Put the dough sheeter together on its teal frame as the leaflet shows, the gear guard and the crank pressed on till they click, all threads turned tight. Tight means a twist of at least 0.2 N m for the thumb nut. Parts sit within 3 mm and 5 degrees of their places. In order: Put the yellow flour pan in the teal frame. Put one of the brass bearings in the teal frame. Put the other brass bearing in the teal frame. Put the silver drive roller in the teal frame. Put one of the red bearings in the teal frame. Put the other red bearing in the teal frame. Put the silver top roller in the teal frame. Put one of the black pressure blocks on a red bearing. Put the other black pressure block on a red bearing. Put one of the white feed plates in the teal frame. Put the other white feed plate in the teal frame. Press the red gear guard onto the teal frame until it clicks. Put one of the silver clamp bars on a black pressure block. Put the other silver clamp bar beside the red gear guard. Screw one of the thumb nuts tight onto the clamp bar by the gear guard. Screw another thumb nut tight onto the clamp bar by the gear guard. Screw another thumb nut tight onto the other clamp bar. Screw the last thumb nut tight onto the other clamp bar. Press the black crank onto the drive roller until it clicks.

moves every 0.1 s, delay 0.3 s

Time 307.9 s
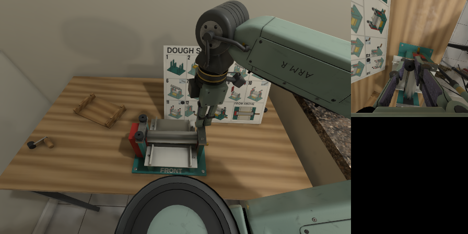C552 R518589318499600500506500400023e581539253 E502552

Re500501501
hold
R500500500500500500500
R500500500500500500510
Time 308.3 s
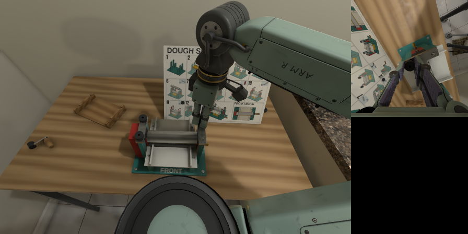C552 R518589318499600500453500412023e581539253 E502552

R500500500500501500506
R500500500500498500500
R500500500500478500500
R499500500500457500500
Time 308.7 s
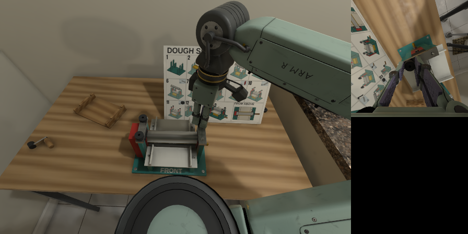C552 R518589318499600500452500412027e581539253 E502552

R499500500500448500500e507522514
R500500500500445500500e503512508
R500500499500445500500e501505503
R500500500500445500500e500500500
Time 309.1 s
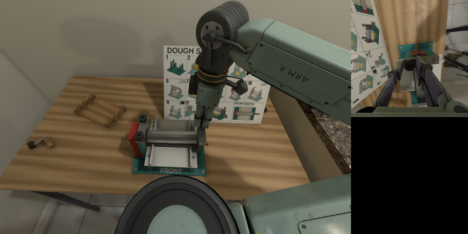C552 R518589318499600500494500400030e583544256 E502552

R500500500500446500500e499497499
R500500500500445500500e500501501
R500500500500446500500e501502501
R500500500500446500500e501500499
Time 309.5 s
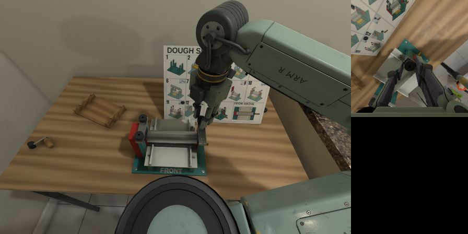C552 R518588318499600500570501429030e584548258 E502552

R500500500500445500500e500499499
R500500500500446500500e500500500
R500500500500446501500e501503501
R500500499500446501500e500500499
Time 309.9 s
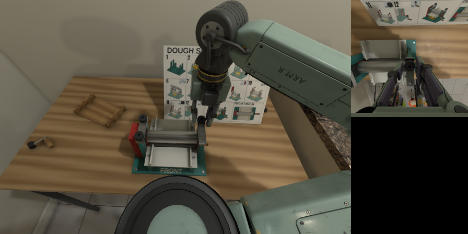C552 R518589317499600500600501503030e584548258 E502552

R500500499500445500500e500498498
R500500500500445500500e500501501
R500500500500446500500e501503502
R501500500500445500500e500500500
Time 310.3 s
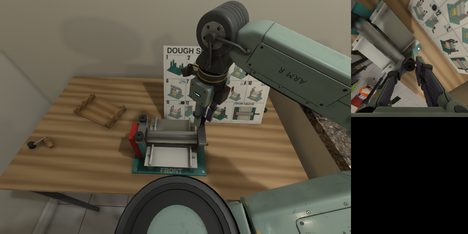C552 R518589317499600500565501576030e584548258 E502552

R500500500500445500500e500498499
R500500500500445501500e500501500
R500500500500446501500e500502501
R500500500500446500500e500499500
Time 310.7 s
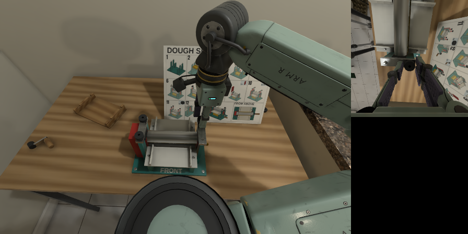C552 R518589317499600500487500599030e584548259 E502552

R500500500501445500500e499498499
R500500501500446500500e500500501
R500500501500444500500e500502503
R500500500500445500500e500500500
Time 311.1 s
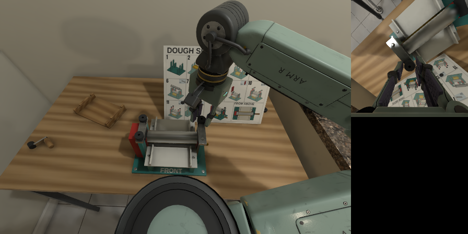C552 R518589317499600500418499557030e584549259 E502552

R500500500500445500500e502509506
R500500500500450500489
R500500501500467501500e503518511
R500500500500492500500
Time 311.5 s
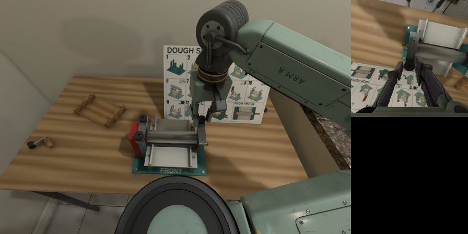C552 R518588317499600500403499478030e584549259 E502552

R500500500500521499500
R500500500500544500500e495473483
R500500499500553500500
R500500499500555500500e490466478
